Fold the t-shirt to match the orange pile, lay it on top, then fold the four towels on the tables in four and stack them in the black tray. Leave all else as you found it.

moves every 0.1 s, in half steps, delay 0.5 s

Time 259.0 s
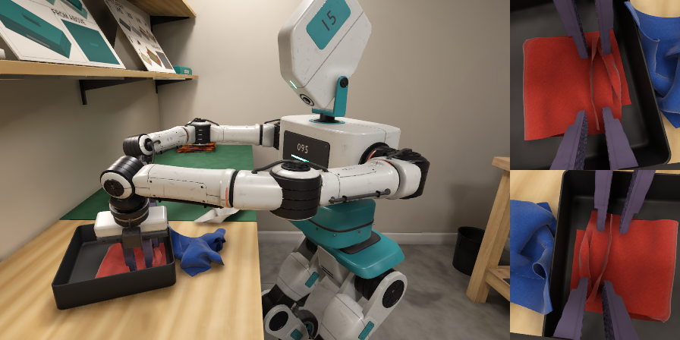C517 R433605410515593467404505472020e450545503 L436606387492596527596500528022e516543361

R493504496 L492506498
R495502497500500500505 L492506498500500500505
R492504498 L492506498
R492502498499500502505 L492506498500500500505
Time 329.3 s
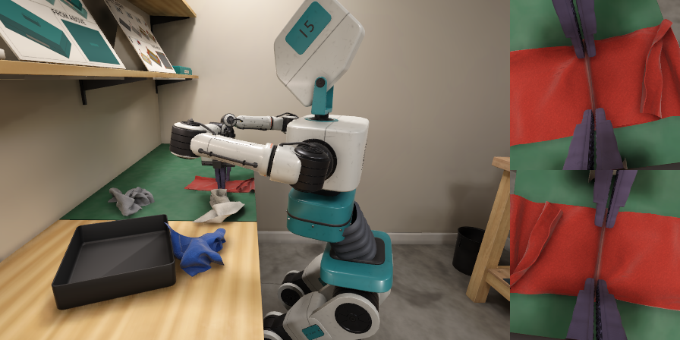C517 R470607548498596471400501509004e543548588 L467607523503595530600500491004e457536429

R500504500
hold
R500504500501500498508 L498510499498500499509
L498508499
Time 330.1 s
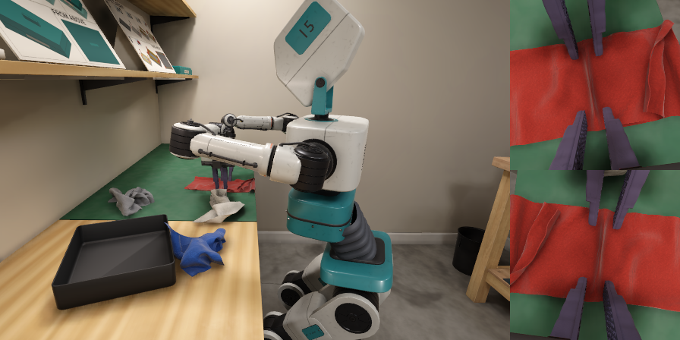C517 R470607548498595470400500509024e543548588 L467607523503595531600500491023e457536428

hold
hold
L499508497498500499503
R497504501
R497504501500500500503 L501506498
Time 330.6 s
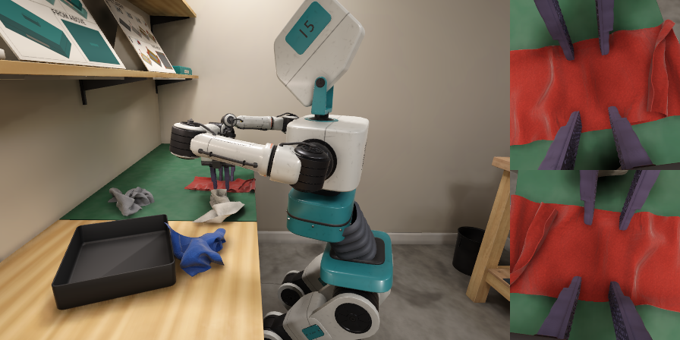C517 R470607548498596471400501509040e543548588 L467607523503595530600500491039e457536428

hold
L500508500
R498504503
L501506503
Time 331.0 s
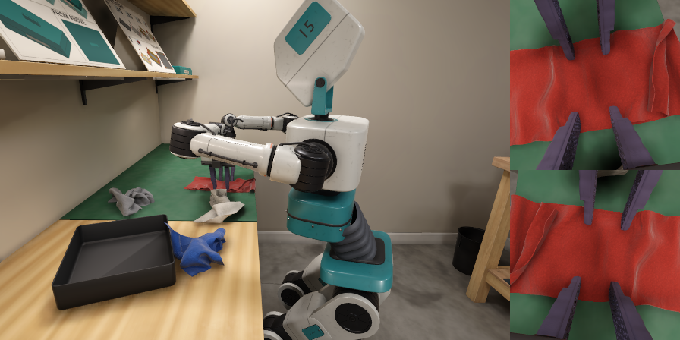C517 R470607548498596471400501509040e543548588 L467607523503595530600500491041e457536428

R499506506 L500506504
R500506509500500500497 L501506507
R499506511 L501504510
R500506512 L502504513
R501508514501500498509 L501504514
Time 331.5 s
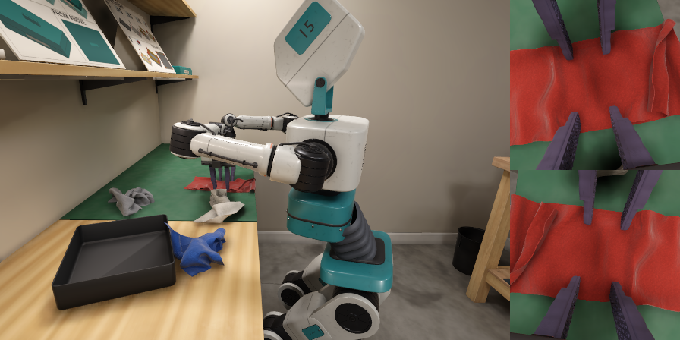C517 R470607548498596471400501509042e543548588 L467607523503595530600500491042e457536429

R500508512 L500504512
R501508507
hold
hold
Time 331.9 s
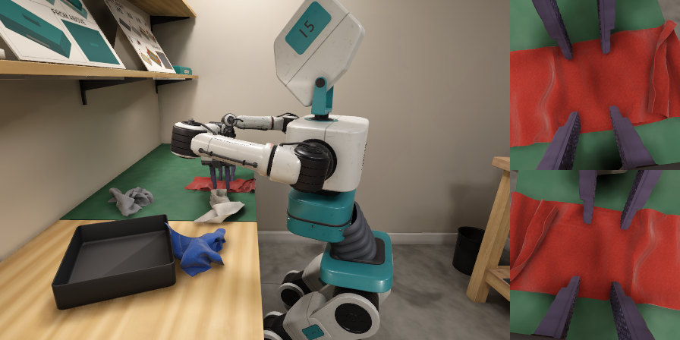C517 R470607549498595470400500508043e543548588 L467607524503596529600500491042e457536430

hold
hold
R502504505 L501498503
R502500505 L500494500
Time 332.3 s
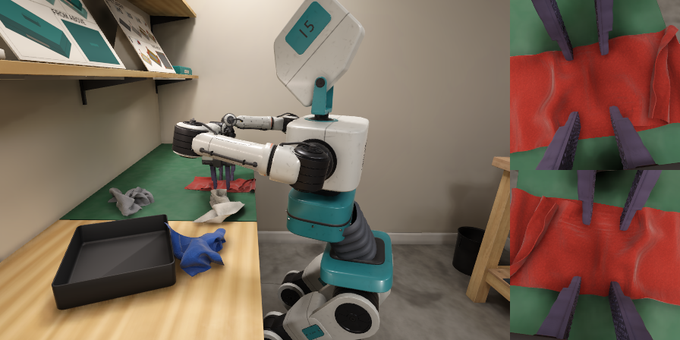C517 R470607550498595470400501508040e544548588 L467607526503596529600500491042e458536432

R501496503 L499492497
R501494498 L498492495
R498496495 L498494492
R498498495 L498498487
R498502495 L499504490
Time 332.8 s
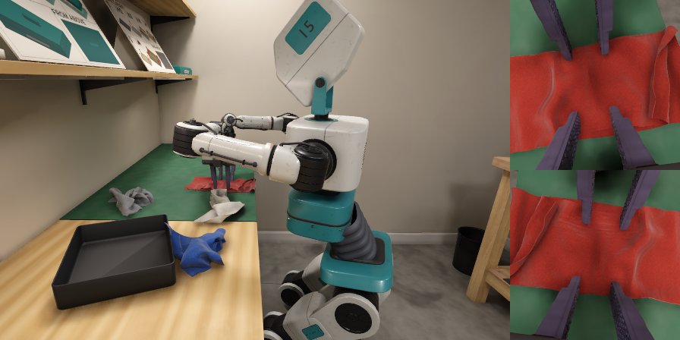C517 R470607550499595470400501508042e544548588 L468607526503596529600500491042e458536432

R499504497 L498506495
R500506500 L499508497
R500506500 L501510498
hold
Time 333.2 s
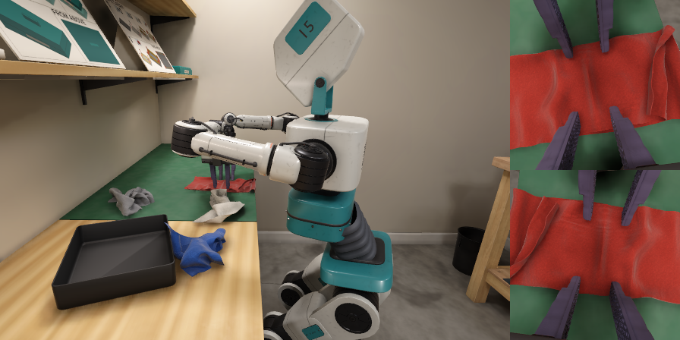C517 R470607550499596471400501508042e543548588 L467605525503595530600500491042e457535430

hold
hold
R500494500 L500494500
R497484501 L500484500
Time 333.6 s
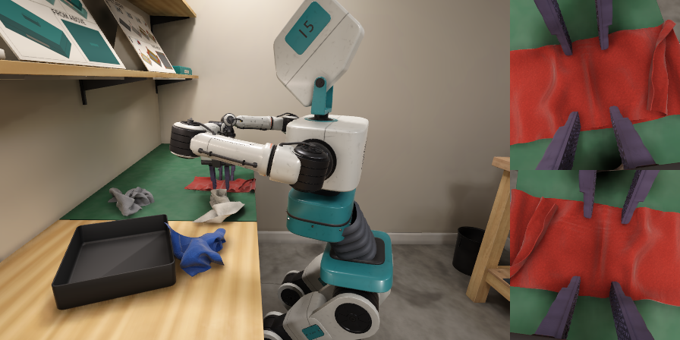C517 R470607550499596471400501508042e543548588 L467607523503595530600500491042e457536429

R493474501 L500478500
R488472500499500502500 L503478499
R477476503499500506500 L504482500502500505500
R463482505500500509500 L507484504501498510500
R438484504501502514500 L514490512502498513500
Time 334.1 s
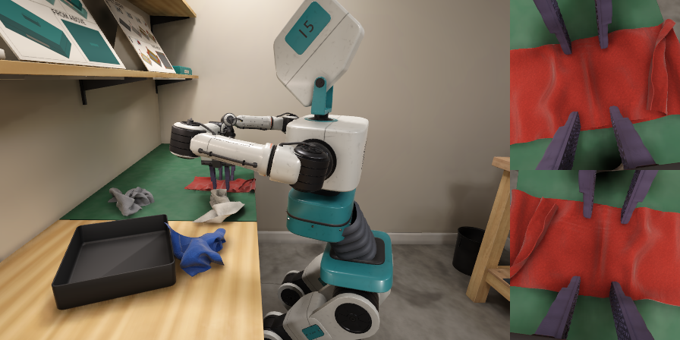C517 R470606550499596471400501508042e543548588 L467606523503595530600500491042e457536429

R415488505501502519500 L518494521503500515500
R410494500500500516500 L520496530503500515500
R414500493500500512500 L521498537500500512500
R421504481501500507500 L520502546
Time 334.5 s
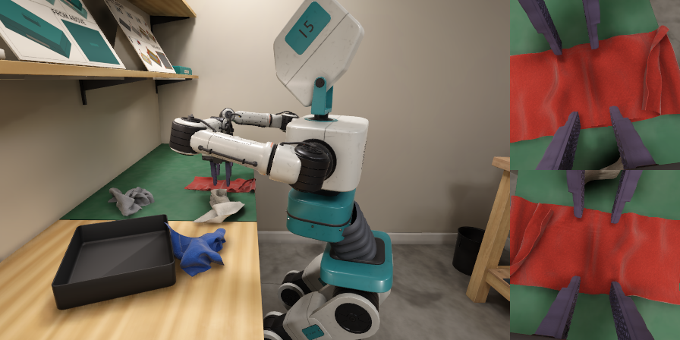C517 R466601550496595470400498508042e542546587 L468602523500595530600503491042e457533428

R431510473 L516506550501500503500
R451514477 L512508541
R471516486 L506510526
R485516494 L503512515
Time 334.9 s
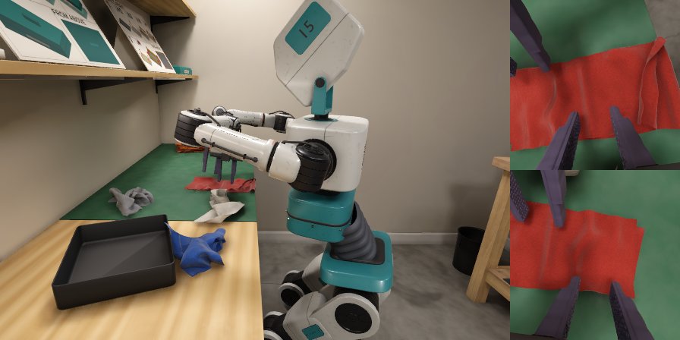C517 R449599550486594470401488509042e533546582 L472600528490594532599513492042e459529433

R491518495 L501516507
R497518498 L501518503
R498514499 L502516501
R500508500
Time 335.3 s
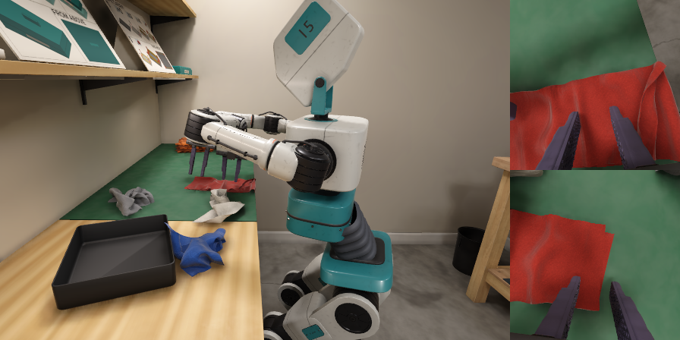C517 R436601546484594470401486508042e522546572 L475601537488594532598515492042e464530443

L500502500
hold
hold
hold
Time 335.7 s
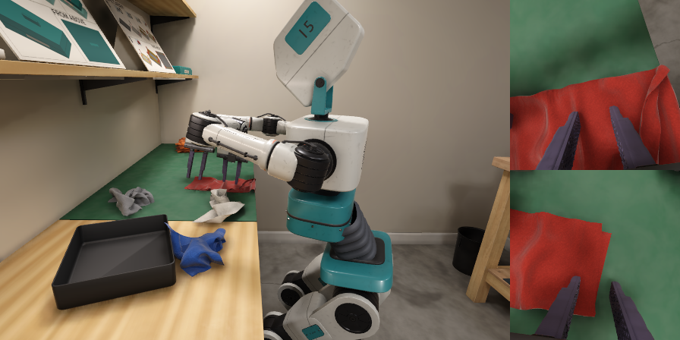C517 R434605545484594470401486509042e520547570 L475605539488594532599515492042e464532445

L500502500
R498502499 L499504502
hold
R500500500
L500502500
R501500503 L499504502
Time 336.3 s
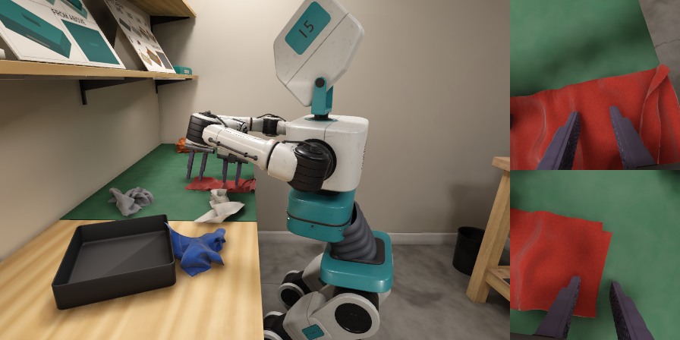C517 R434605545484594470401485509042e520548570 L475606539488594532598515492042e464532445

R500502504 L501502503
R499502506 L502502505
R498502508 L502502505
R500502509 L502502505
R499502511 L502502508
R499502513 L501502510
